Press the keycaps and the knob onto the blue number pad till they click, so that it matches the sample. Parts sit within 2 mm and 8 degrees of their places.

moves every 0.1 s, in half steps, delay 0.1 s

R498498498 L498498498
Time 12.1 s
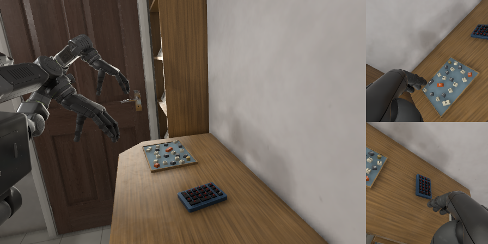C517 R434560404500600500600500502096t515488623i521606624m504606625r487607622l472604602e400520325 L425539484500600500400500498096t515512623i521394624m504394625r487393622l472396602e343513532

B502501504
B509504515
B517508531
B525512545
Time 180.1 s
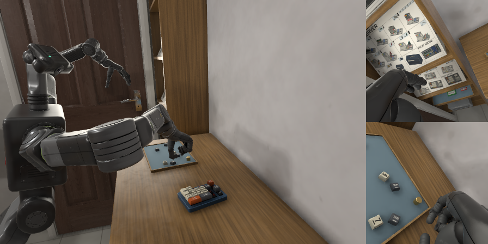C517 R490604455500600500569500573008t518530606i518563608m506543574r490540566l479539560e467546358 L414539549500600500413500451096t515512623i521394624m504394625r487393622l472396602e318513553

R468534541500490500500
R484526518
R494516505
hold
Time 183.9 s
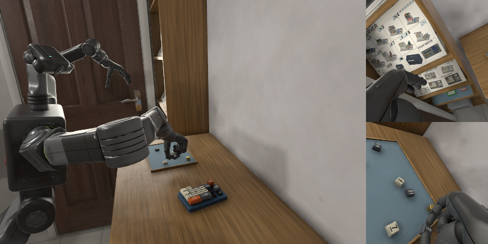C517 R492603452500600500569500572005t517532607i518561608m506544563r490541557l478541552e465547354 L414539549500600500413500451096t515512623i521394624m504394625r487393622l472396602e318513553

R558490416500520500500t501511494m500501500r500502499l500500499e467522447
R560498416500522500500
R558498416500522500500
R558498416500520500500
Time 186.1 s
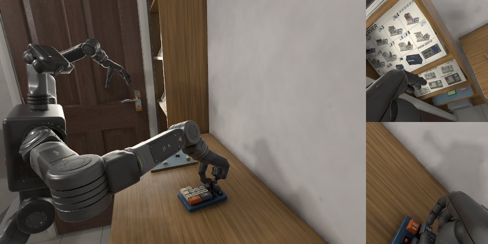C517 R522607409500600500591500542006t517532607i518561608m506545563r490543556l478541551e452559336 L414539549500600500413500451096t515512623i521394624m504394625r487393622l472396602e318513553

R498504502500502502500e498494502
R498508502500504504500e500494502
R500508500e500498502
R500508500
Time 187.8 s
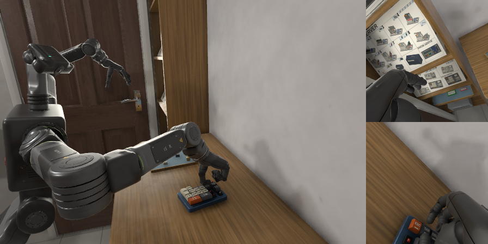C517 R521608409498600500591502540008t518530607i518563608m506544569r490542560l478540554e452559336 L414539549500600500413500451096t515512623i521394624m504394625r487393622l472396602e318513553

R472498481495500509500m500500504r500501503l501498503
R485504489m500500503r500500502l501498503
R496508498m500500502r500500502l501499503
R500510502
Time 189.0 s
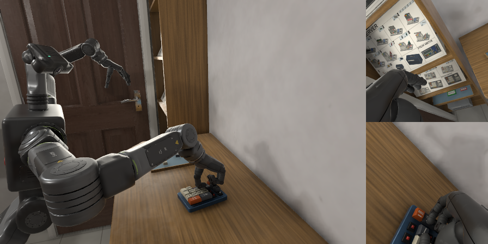C517 R518609406495600498591505540007t517530607i518562606m506543574r490540566l479539559e450560335 L413539549500600500413500451096t515512623i521394624m504394625r487393622l472396602e318513553

R498492498
R495480507i499504504
R486472521498502502500i499503502
R468466543500504500500i500499499
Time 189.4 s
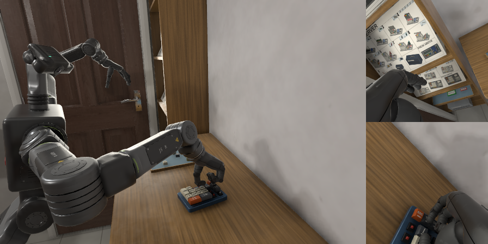C517 R516606408494600498592507540010t517530607i517566610m506543574r490540566l479539559e451559335 L414539549500600500413500451096t515512623i521394624m504394625r487393622l472396602e318513553

R450466567500504498500i501497498e518474520
R438472584500506496500i501497498e527462532
R434486591500506496500
R432496591502506498500
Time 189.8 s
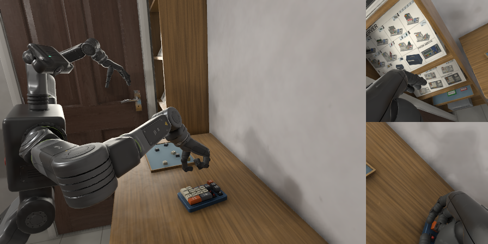C517 R504601424496600498593504536008t518530607i518564608m506543574r490540566l479539559e456552342 L414539549500600500413500451096t515512623i521394624m504394625r487393622l472396602e318513553

R434500589502506498500
R434498591502506498500e543452574
R432498591502508498500
R432506589502508498500
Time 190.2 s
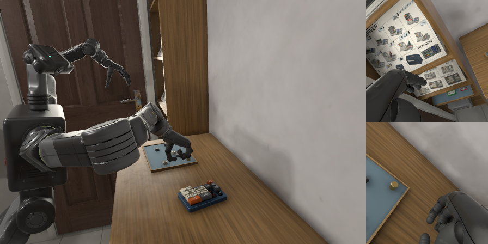C517 R492601441498600499595502532008t518530607i518564608m506543574r490540566l479539559e463546352 L414539549500600500413500451096t515512623i521394624m504394625r487393622l472396602e318513553

R434522587502506498500
R445532574502504498500
R461534552502504498500e524494578
R479530528e513498549
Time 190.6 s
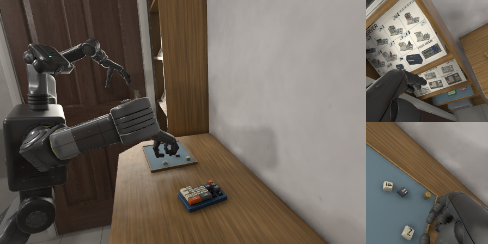C517 R479607460500600500596500527008t518530607i518564608m506543574r490540566l479539559e473540377 L414539549500600500413500451096t515512623i521394624m504394625r487393622l472396602e318513553

R491522509
R498512500
hold
R500500498
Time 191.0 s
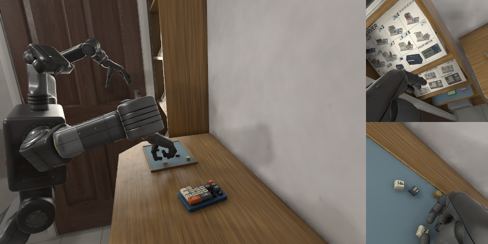C517 R478611461500600500596500527008t518530607i518564608m506543574r490540566l479539559e474540380 L414539549500600500413500451096t515512623i521394624m504394625r487393622l472396602e318513553

hold
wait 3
R500498496
hold
hold
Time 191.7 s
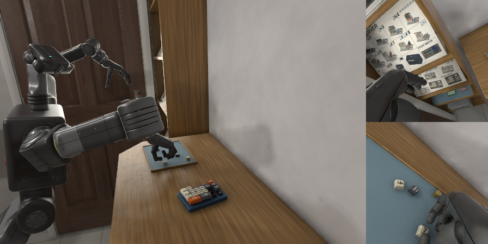C517 R478611461500600500596500527008t518530607i518564608m506543574r490540566l479539559e474541380 L414539549500600500413500451096t515512623i521394624m504394625r487393622l472396602e318513553

hold
R498508498
R498518498
R498518498
R500508498
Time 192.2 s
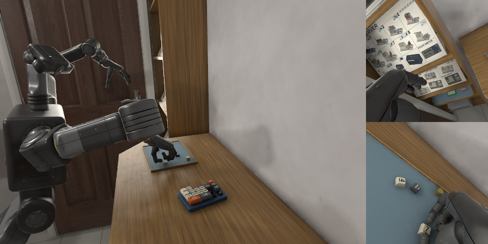C517 R478613461500600500596500527008t518530607i518564608m506543574r490540566l479539559e474542380 L414539549500600500413500451096t515512623i521394624m504394625r487393622l472396602e318513553

R500502498
hold
hold
Rt500504500i500495500
hold
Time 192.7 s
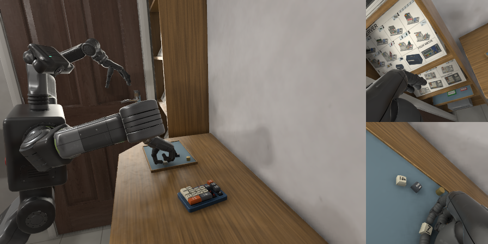C517 R478614461500600500596500527007t518531607i518563608m506543574r490540566l479539559e474542380 L414539549500600500413500451096t515512623i521394624m504394625r487393622l472396602e318513553

Ri501494500
Rt500500499i500498499
Rt500504497i501494496m500500498r500500498l500501499
Rt501508495i502491494m500500497r500500497l501500497
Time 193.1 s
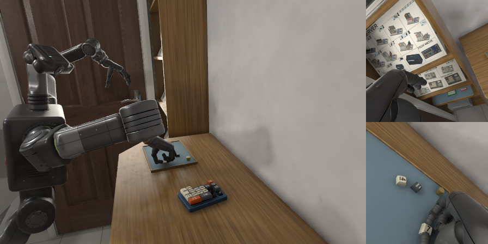C517 R478614461500600500596500527005t517532607i518560609m506543574r490540566l479539559e474542380 L414539549500600500413500451096t515512623i521394624m504394625r487393622l472396602e318513553

Rt501510494i502491494m500500497
Rt501511494i502489494m500500497r500500497l501501497
Rm500500497r500500497l501501497
Rm500500497
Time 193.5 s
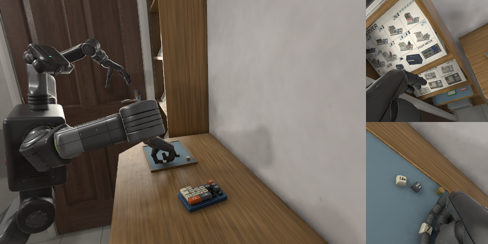C517 R478614461500600500596500527005t518532607i518560608m506544570r490540562l479540556e474542380 L414539549500600500413500451096t515512623i521394624m504394625r487393622l472396602e318513553

Rm500500497r500500497l500500498
R498492498
R498480498m500500497r500501497l500500498
R503468492
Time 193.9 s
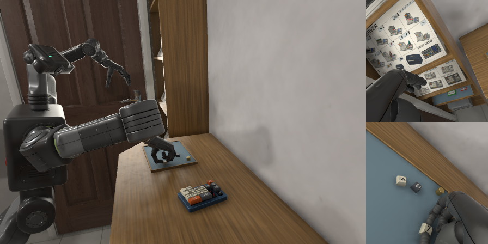C517 R477613460500600500596500527005t518532607i518560608m507544567r490540559l479540553e474542380 L414539549500600500413500451096t515512623i521394624m504394625r487393622l472396602e318513553

R512460481500498500500m500500497l500501499
R524454460500496500500m500501498r499501499l500501499
R538452436500494500500e467500409
R549462419500494500500e458510394
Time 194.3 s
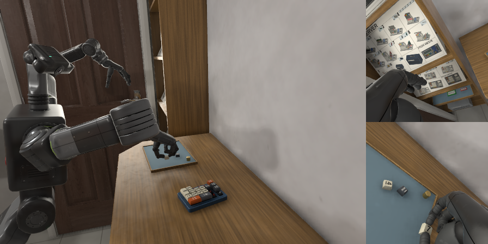C517 R483603453500600500595500530005t518532607i518560608m507544563r490542557l479541551e470541367 L414539549500600500413500451096t515512623i521394624m504394625r487393622l472396602e318513553

R552480415500494500500m500501499r500501499l500501499
R554496412500492500500
R554500412500492500500
R554500414500494500500
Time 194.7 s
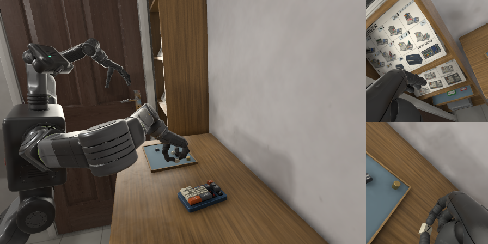C517 R493601436500600501594500534006t518532607i518560608m507545563r490542556l478542551e462546351 L414539549500600500413500451096t515512623i521394624m504394625r487393622l472396602e318513553

R554498414498494500500
R552498417498492498500
R551500419500492498500
R544510430500494500500
